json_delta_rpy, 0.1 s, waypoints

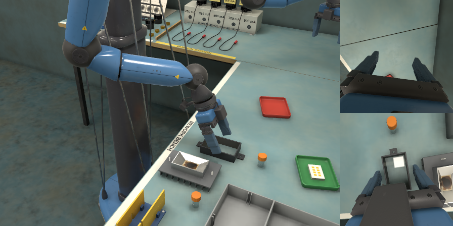R 319 -81 44, 43 6 -90, 13 -99 0, 89. L 457 548 204, 4 2 -100, 96 -28 4, 94. Base. Camera 634 -848 712, -45 69 -57, 83 55 0

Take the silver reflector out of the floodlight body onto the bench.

{"right": {"position": {"x": -14.9, "y": -69.8, "z": 29.8}, "rotation": {"roll": -0.2, "pitch": -0.1, "yaw": 0.2}, "grip": 0.83}, "left": {"position": {"x": 0.0, "y": -0.8, "z": 0.5}, "rotation": {"roll": 0.0, "pitch": 0.0, "yaw": -0.5}}, "base": {"forward": 0.1, "left": -0.1, "turn_left": 0.0}}
